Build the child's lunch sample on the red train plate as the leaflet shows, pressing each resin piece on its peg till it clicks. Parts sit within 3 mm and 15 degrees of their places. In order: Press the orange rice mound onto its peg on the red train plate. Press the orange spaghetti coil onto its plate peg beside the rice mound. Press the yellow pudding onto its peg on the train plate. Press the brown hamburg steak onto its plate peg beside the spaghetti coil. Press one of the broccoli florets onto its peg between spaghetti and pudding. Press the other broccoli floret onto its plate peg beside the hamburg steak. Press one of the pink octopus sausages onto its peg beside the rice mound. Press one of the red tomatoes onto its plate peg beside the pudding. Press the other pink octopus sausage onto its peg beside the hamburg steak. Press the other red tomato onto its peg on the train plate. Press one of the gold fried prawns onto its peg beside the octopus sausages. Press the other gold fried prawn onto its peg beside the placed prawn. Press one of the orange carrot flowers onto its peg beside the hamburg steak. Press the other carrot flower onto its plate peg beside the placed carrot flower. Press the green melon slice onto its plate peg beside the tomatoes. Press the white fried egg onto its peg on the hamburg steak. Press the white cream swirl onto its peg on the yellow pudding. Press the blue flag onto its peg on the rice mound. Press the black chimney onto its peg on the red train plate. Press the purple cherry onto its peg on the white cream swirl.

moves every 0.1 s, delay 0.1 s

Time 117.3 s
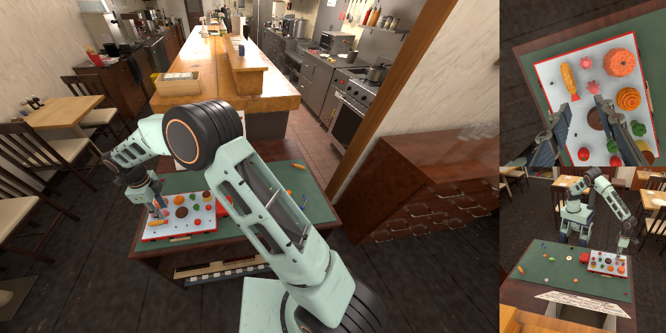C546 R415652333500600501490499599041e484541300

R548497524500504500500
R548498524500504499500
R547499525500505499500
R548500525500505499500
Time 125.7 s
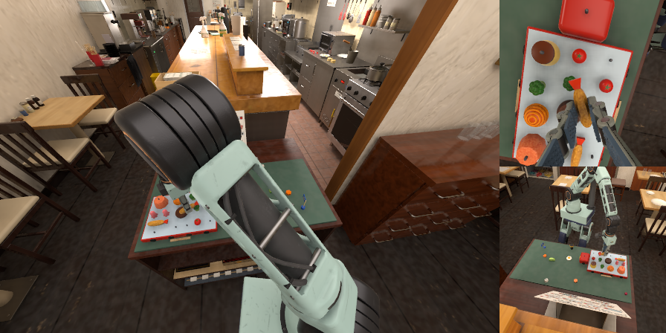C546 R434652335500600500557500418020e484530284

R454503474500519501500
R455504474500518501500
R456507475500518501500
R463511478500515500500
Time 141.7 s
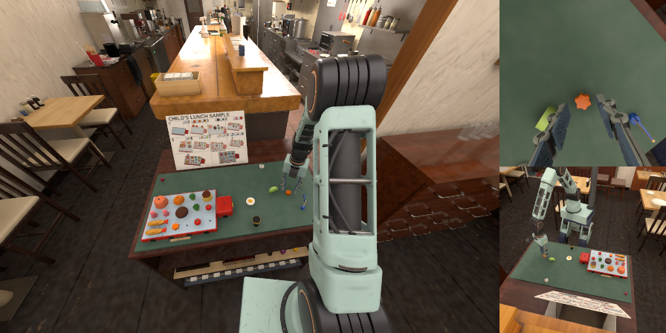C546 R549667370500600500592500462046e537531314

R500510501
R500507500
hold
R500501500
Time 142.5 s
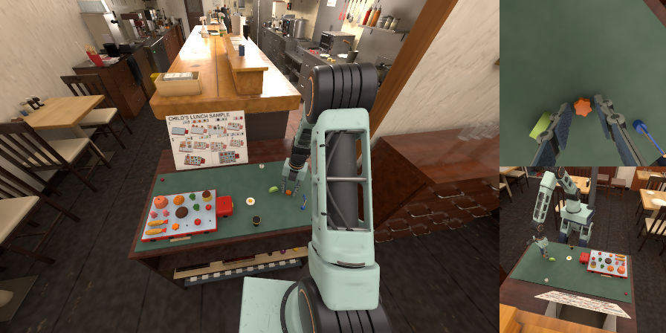C546 R550672370500600500593500462033e537533317

hold
hold
R500498500
R499492499500501500500
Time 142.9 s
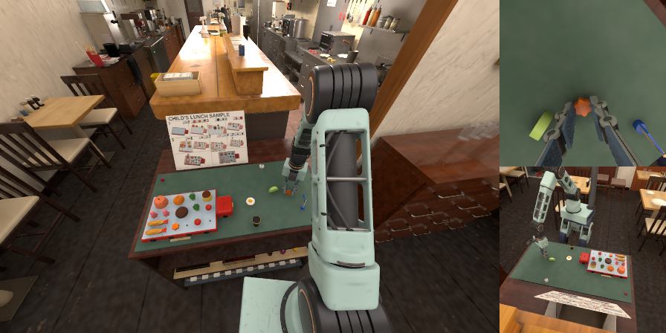C546 R550672370500600500593500462025e537533317

R496484498500502500500
R487476495500503500500
R477473491500504500500
R466475486500505500500
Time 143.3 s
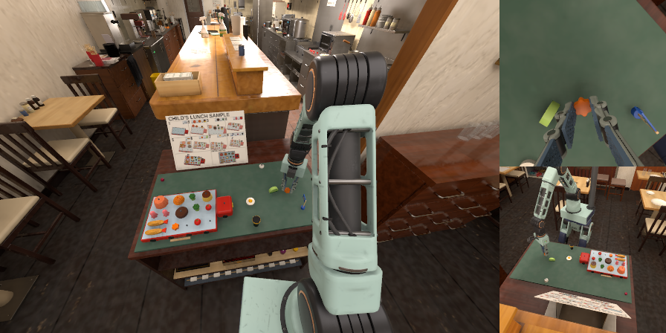C546 R545664369500600501591500459024e535529312

R457481483499506500500
R452487481499506500500
R449491480499506500500
R449495479500506500500
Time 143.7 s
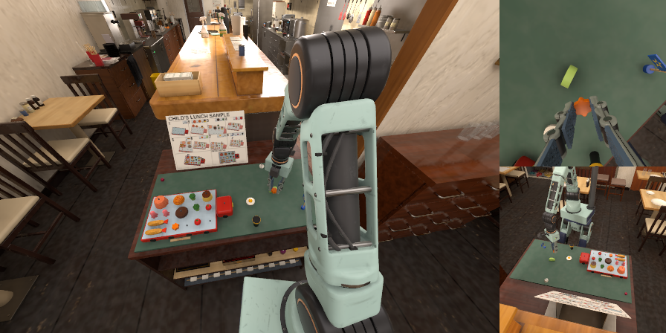C546 R527656361500600500587500451024e526522302

R449497480500506501500
R447499480500506501500
R448500479499506500500
R448501479499506500500
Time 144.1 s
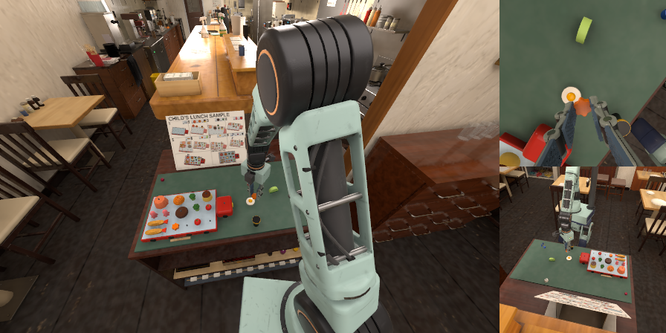C546 R503655352500600501582500443024e516519295

R449500480500506501500
R448500479500506501500
R448500479500506501500
R448500480500506500500
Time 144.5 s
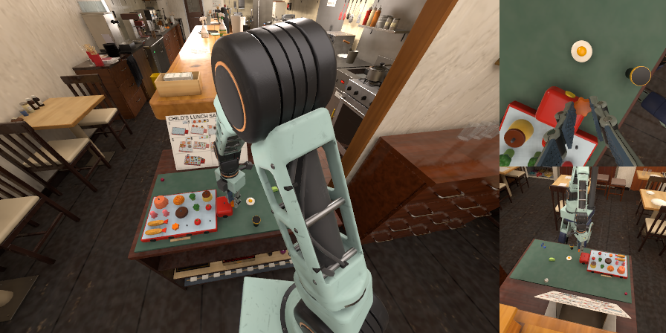C546 R481655343500600500577500436024e506520289

R448500480500506500500
R448500479500506501500
R449500479500506501500
R448500480500506501500
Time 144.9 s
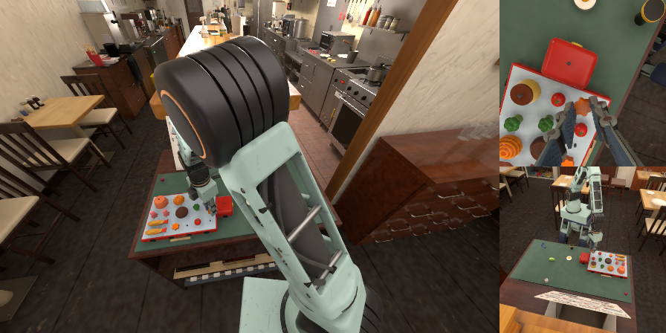C546 R458655334500600500570500429024e495522284

R450502480500506500500
R457507483500505500500
R468511488500504501500
R483513494
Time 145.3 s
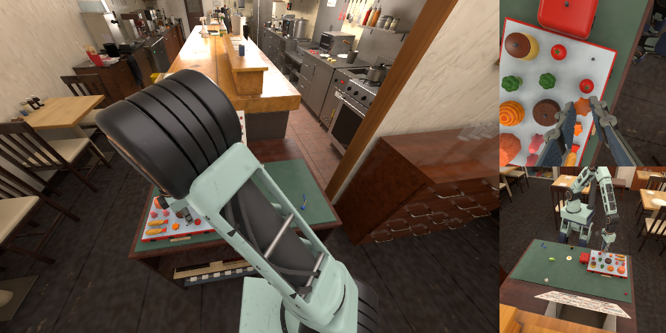C546 R438657326501600500564499423024e485528280

R494513498500501501500
R499508499
R501503500
hold
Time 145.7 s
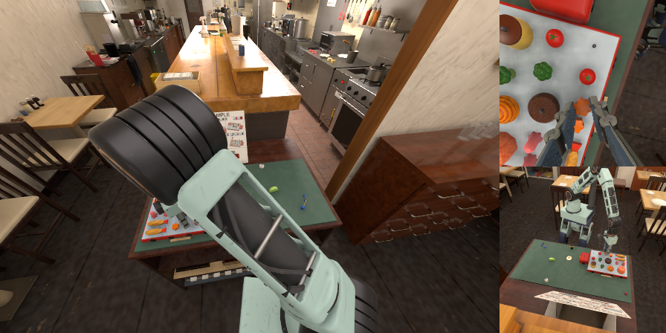C546 R435661325500600500563500422024e481531280

hold
R500503501
R501507501
R501508500
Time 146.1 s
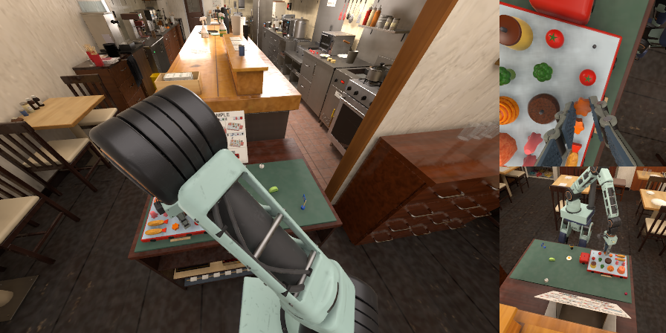C546 R435662325500600500563500422024e480531280

R500508500
R500508500
R500509500
R500509500
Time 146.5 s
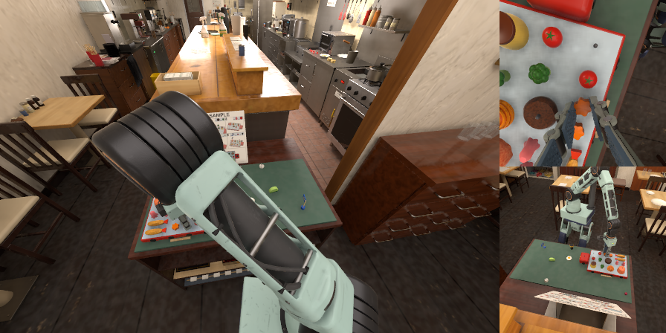C546 R435666325500600500563500422024e479533281

R500512500
R500514500
hold
R500509500
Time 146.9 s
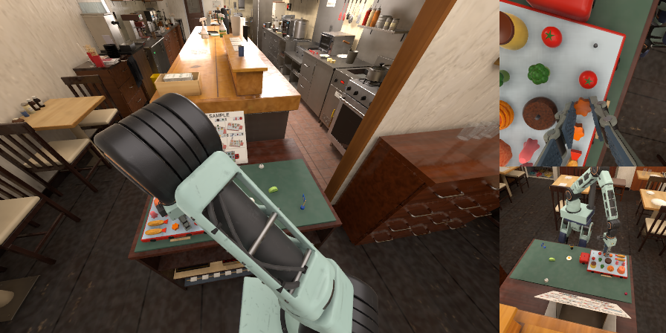C546 R434666325500600500563500422024e478534283

R500504500
R500500500
R500497500
hold
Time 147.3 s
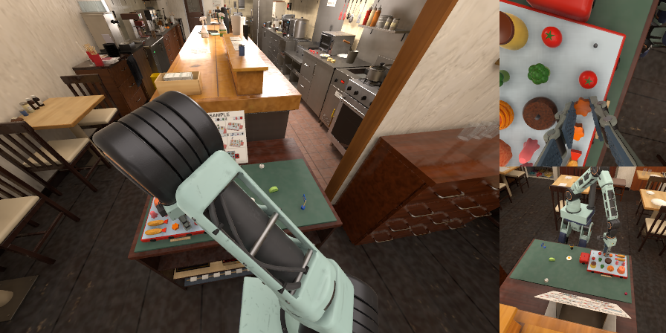C546 R435666325500600500563500422024e479533282

R500496500
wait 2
R500496500500500500510
R500496500500500500509
hold
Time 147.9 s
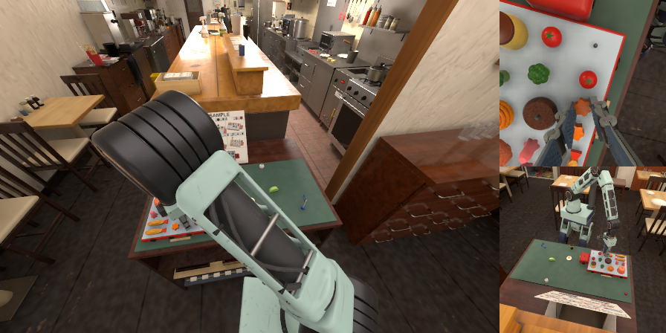C546 R435666325500600500563501422027e479533281

hold
R500498500
R501489500
R503482501
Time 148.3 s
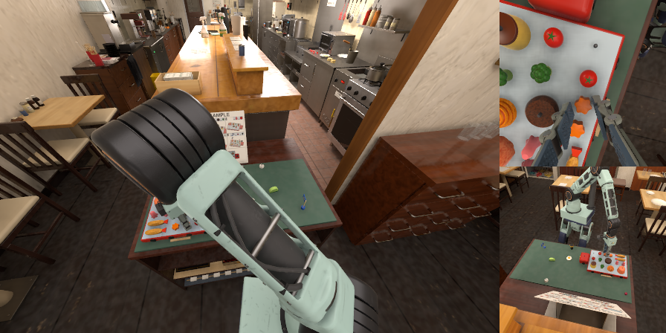C546 R435664325500600500563500422034e480532281

R508480504500501500500
R519482510499503500503
R534486517499504500500
R544491522500504500500
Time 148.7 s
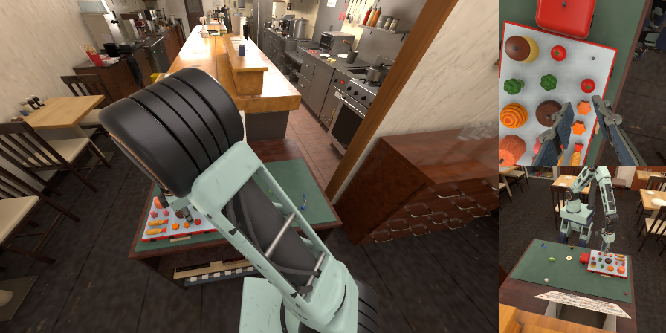C546 R441655328500600500560500420036e485527280

R548494524500505500500
R549497525500505499500
R549498525500505499500
R548499525500505499500
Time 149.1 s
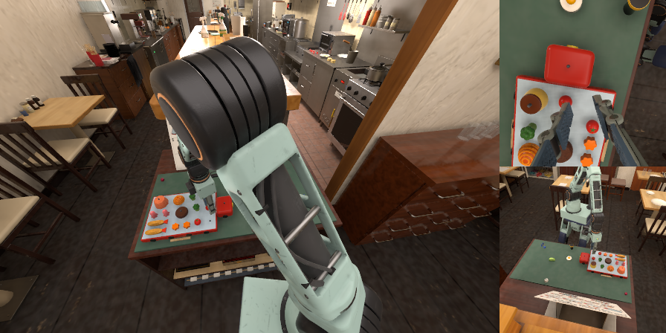C546 R462653339500600500555500416037e495523284

R549500525500505500500
R549500525500505500500
R549500525500505499500
R548500524500505499500
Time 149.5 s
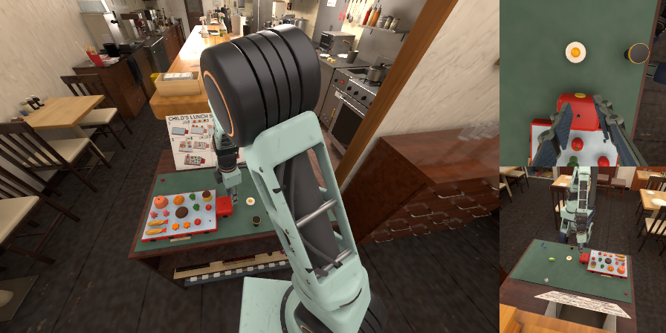C546 R484653350499600500548500412037e503521290

R549501525500505500500e513503515
R549502525500505500500
R548503525500505499500
R548505525500505499500
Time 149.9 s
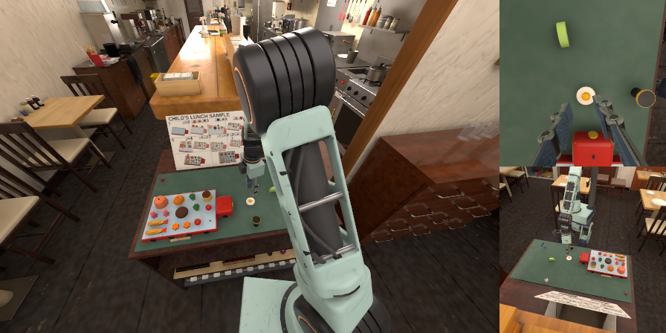C546 R505654361499600500541500409037e510522297

R549508525500505500500
R545512523501505500500
R537517519501504500500
R526519513501503499500
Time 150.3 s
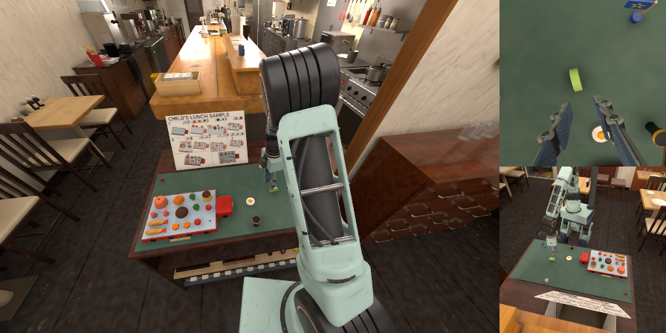C546 R525658371499600500534500406037e517527306

R513517507501502499500
R504511502
hold
R500501500500500500500
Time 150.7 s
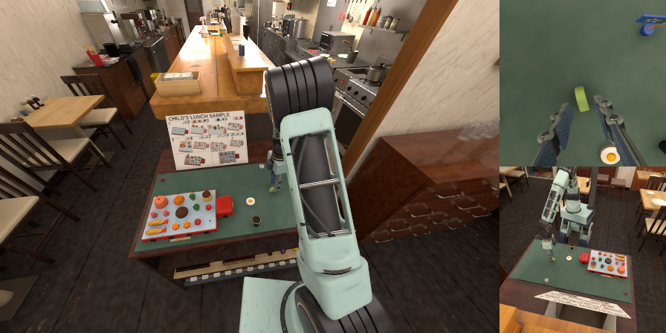C546 R531664374500600500532500405037e520532313

hold
hold
R501508501
R501516501
R501517501
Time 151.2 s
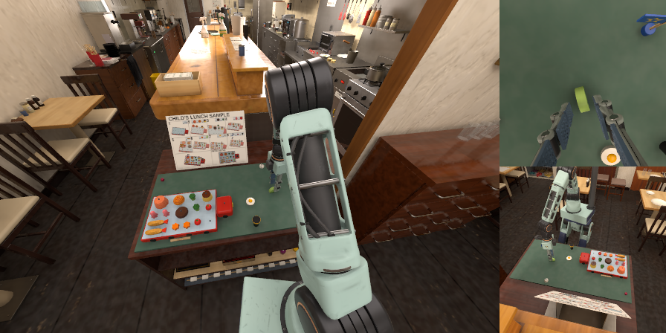C546 R531665374500600500532500405037e520533314

R500513500
R500509500
R500505500500500500463
hold
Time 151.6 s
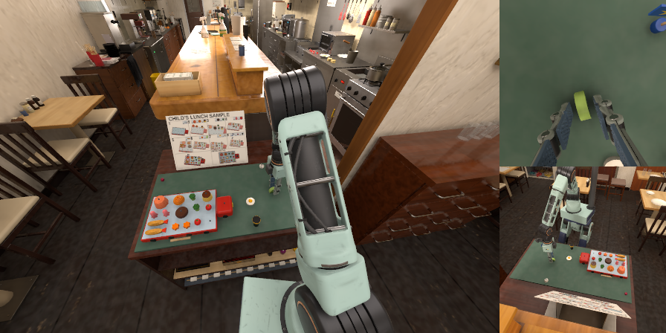C546 R531671374500600500532500405037e520536317

hold
hold
hold
hold
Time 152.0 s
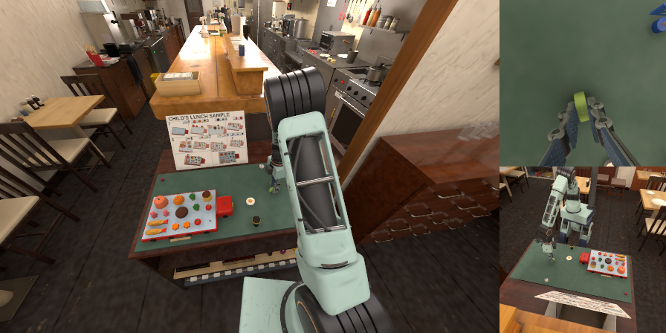C546 R531672374500600500532500405015e520536317

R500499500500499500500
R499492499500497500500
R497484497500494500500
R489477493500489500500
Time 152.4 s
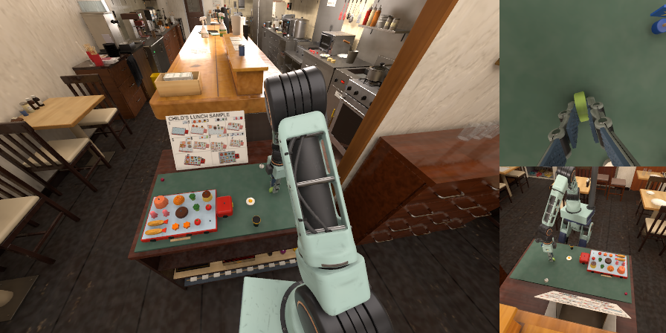C546 R531671374500600500534500406015e520535316

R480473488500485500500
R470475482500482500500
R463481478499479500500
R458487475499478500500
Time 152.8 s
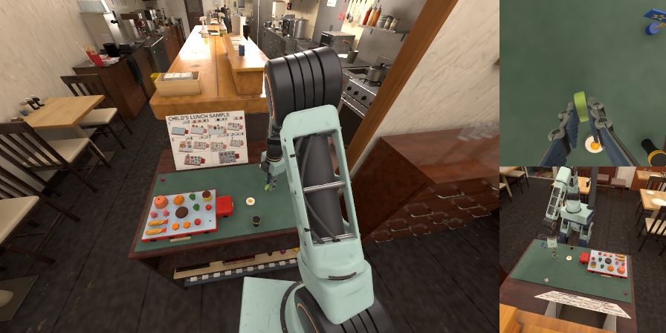C546 R523660369500600501553501415015e518527307

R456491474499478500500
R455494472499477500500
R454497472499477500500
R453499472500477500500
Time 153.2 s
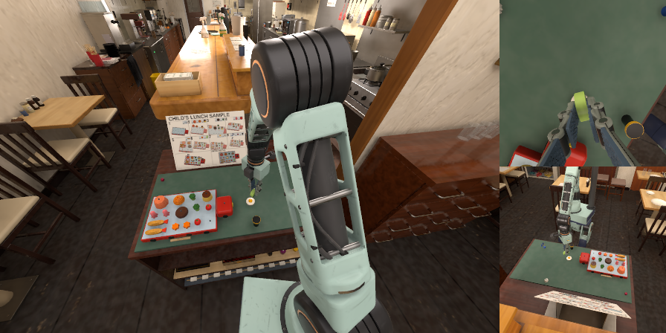C546 R504655358500600500579500438016e514522298

R455500472500477500500
R454500473500477501500
R454500473499478501500
R454501472499477500500
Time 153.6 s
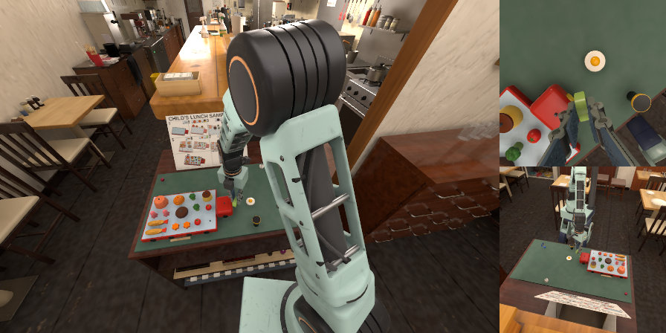C546 R484655345500600501595500469015e508520292

R456503473500478500500
R459507475500479501500
R465511479500482501500
R478512488499488501500
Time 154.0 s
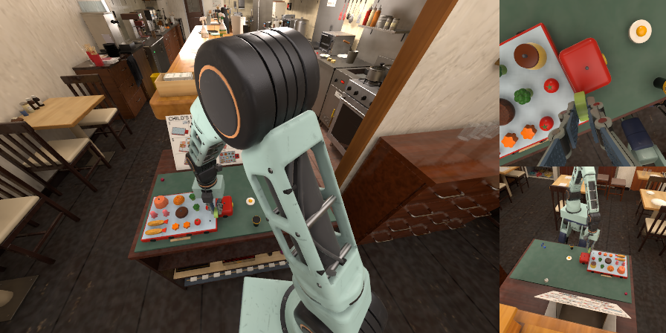C546 R464657334501600500600499503015e502521288

R490512495499493501500
R498507498500497501500
hold
hold
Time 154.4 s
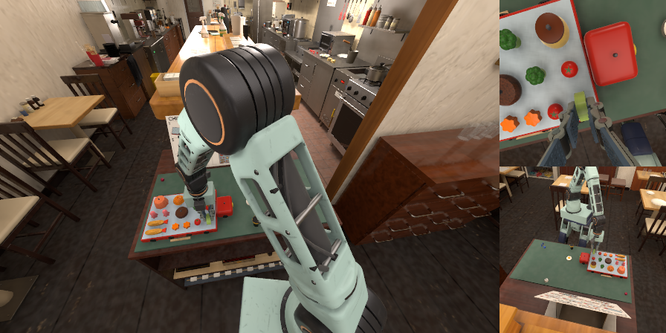C546 R458661330500600500599500515015e498524290

hold
R500504501
R499507502
R499508502
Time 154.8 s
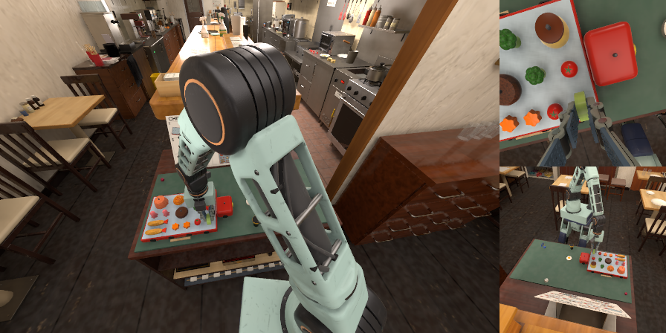C546 R458662330500600500599500515015e498524290

R500508501
R501508500
R500509500
R500510500
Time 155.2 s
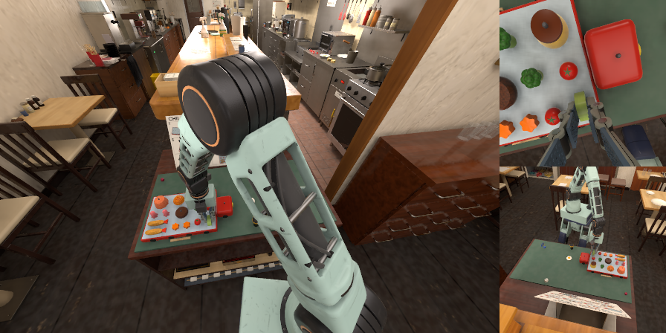C546 R458665330500600500599500515015e496526292

R500513501
R500514501
hold
R499510501
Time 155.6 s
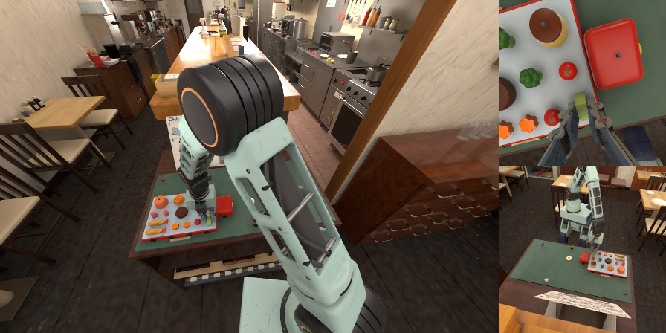C546 R458666331499600500599501515015e495527293

R500505501
R500501501
R500498501
hold
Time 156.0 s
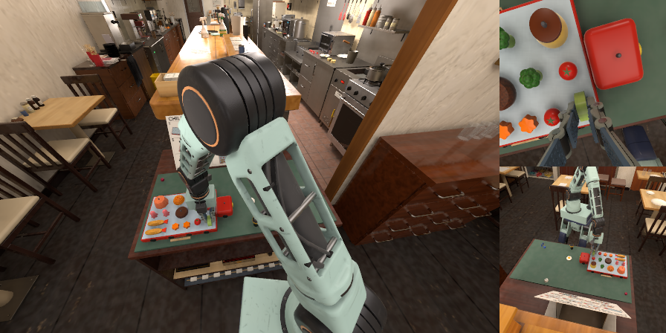C546 R458665330499600500599501515015e496526292

R499497501
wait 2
R500497501500500499510
R500497501500500499509
hold
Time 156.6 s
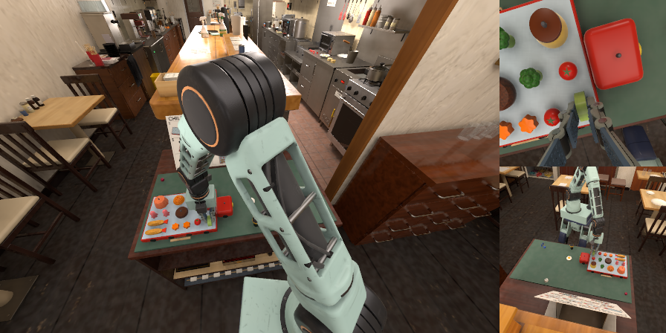C546 R458666330500600500599500515016e496526292

hold
R500497499
R499490499
R502482501
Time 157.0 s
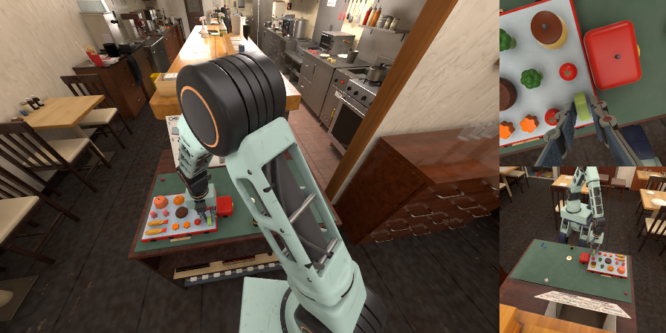C546 R458664330500600500599500515024e497525291

R506478503
R515479509500500500537
R529484518
R539490525499500500500
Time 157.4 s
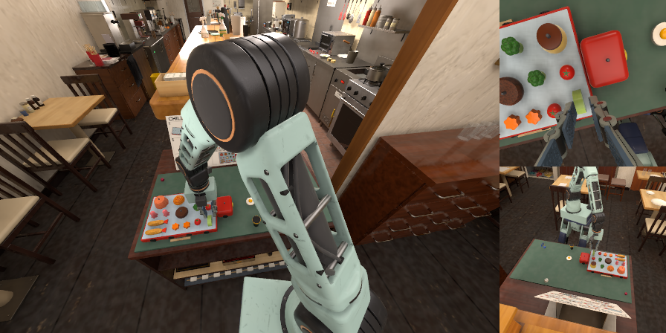C546 R461655332500600501599500515026e502521288

R543495527
R545498527
R545501528
R544506527
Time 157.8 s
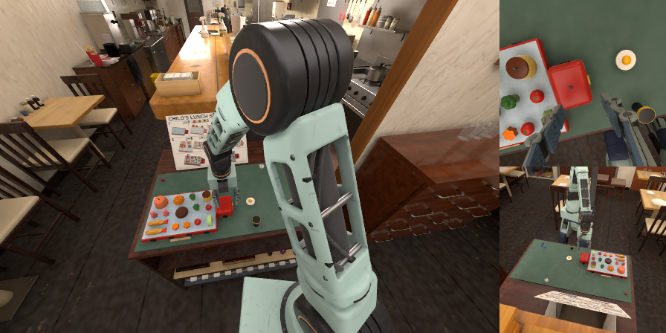C546 R479653344500600500599500515061e511519292

R540512526
R534518522
R526524516
R516525509
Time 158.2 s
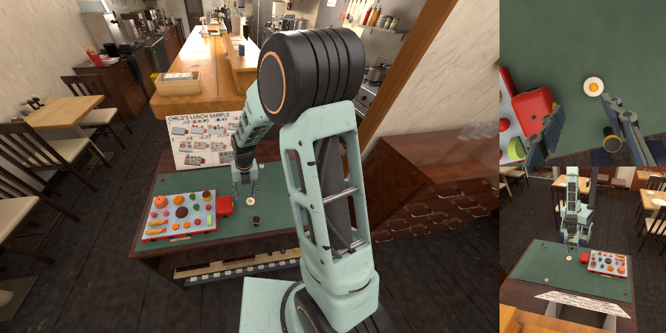C546 R497657355500600499599500515061e517522300

R507520504
R501511501
R500504500
hold
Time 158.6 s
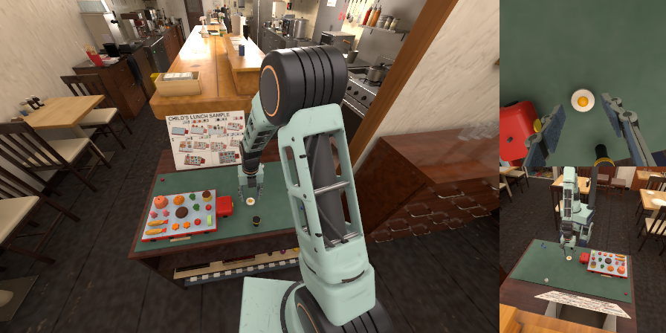C546 R501666357500600500599500515061e518526306

hold
hold
R500506501
R500512501
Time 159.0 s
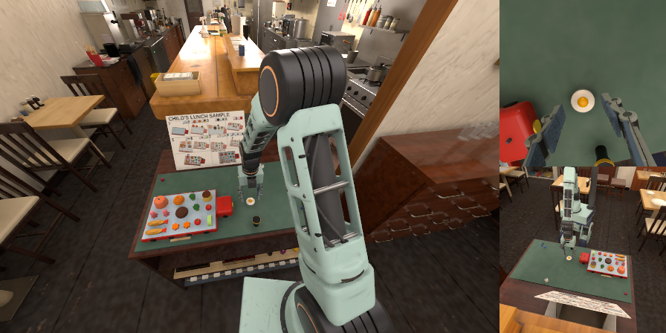C546 R501666357500600500599500515061e518527306

R500514501
R500510501
R500507500
hold
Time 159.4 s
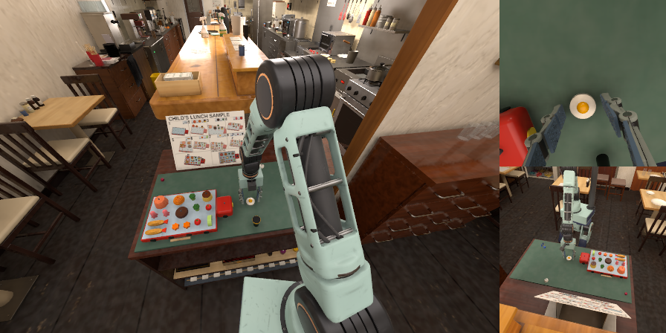C546 R502671358500600500599500515061e517529309

R500501500
R500500500500500500460
R500500500500500500460
R500500500500500500460
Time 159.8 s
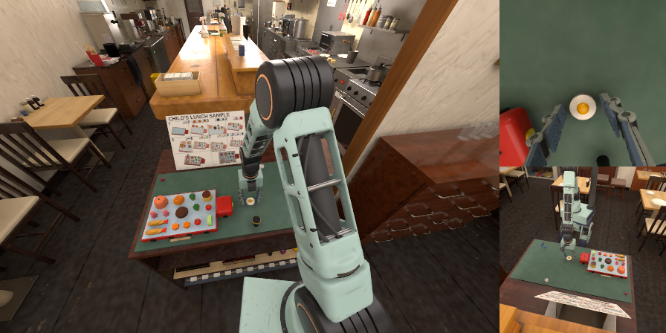C546 R501672358500600500599500515054e516530310

R500500500500500500460
R500500500500500500490
R500500500500500500490
R500499500500500500490
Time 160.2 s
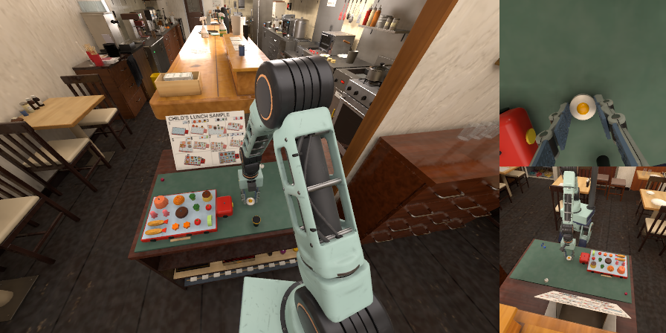C546 R502672358500600500599500515040e516530310

R499493500
R497486499
R492477498
R485471496
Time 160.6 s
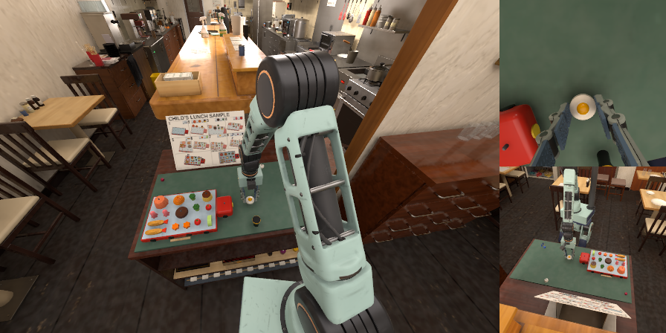C546 R501668357500600500599500515040e517528308

R475472494
R467477492
R459482490
R454487489
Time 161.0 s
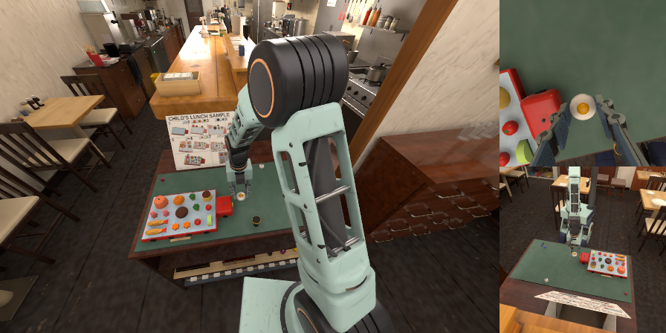C546 R489656354500600500599500515040e514523300

R451492489
R451496488
R451498488
R451499488
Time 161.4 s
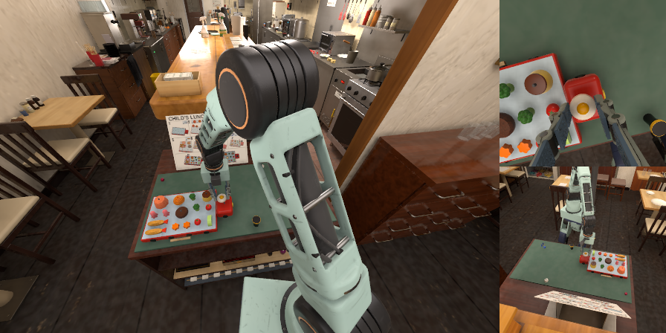C546 R467653349501600500599499515040e505524296

R451500488
R451501488
R451502488
R452502489
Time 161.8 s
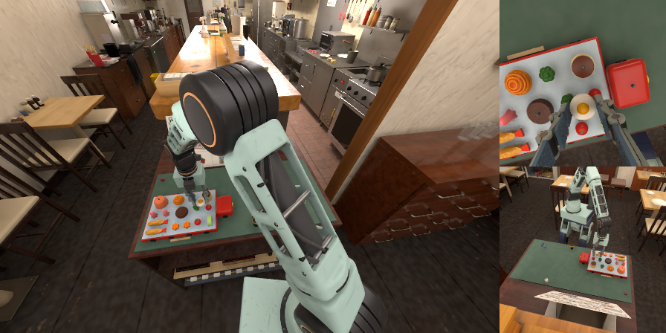C546 R446653344501600499599499515040e495528295

R456504490
R463506491e478515495
R476508494
R487508497501500501500
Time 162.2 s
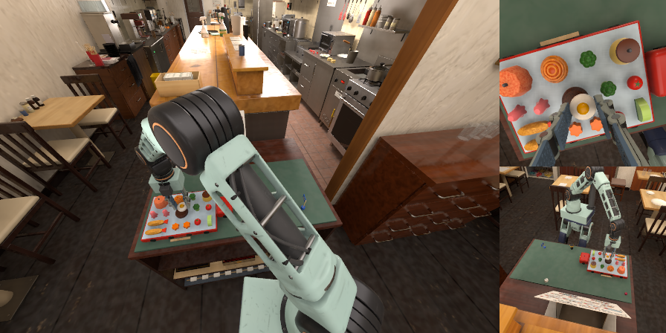C546 R428655340501600499599499515040e485535293

R495505500
hold
hold
hold
R500503500
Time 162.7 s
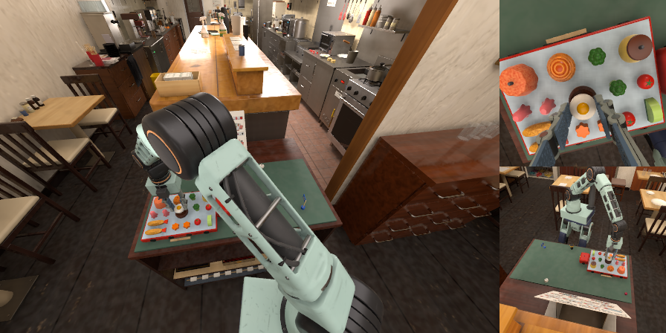C546 R426657339500600500599500515040e482537293

R500506500
R500508500
R500508500
R500508500
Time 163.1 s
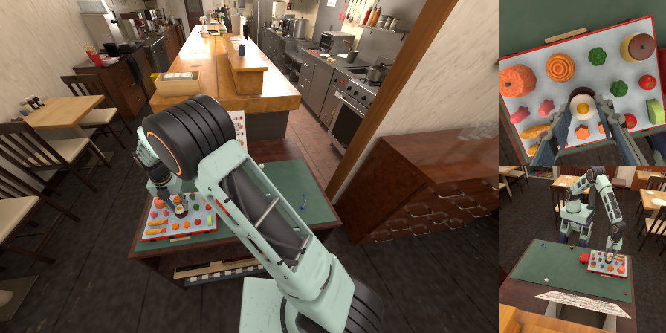C546 R426659339500600500599500515040e482538294

R500509500
R500509500
R500512500
R500514499
